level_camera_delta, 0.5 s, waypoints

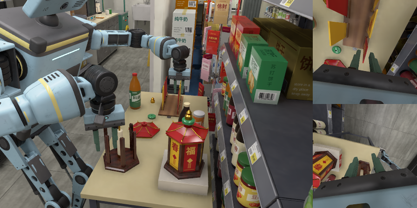R -142 462 647, 0 100 0, -95 0 -31, 39. L 132 560 1295, 2 100 0, 99 -2 -15, 26. Base. Camera 701, 1 44 90, 100 -2 0

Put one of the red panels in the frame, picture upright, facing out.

R500500500 L500502500500500500474 B500500500
